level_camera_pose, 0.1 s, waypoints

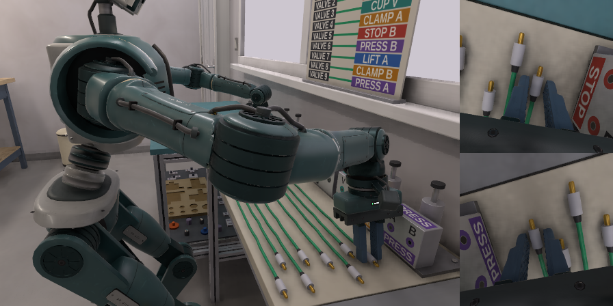R 262 369 460, 10 98 -19, -98 6 -20, 20. L 113 369 1113, 1 98 22, 97 -6 23, 20. Base. Camera 1184, 0 34 94, 100 0 0
R565592365510598481402506480020 L528592528501598522597494523020 B500500500

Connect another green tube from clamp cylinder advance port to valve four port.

R565592365510598481402506479000 L528592528501598522597494523000
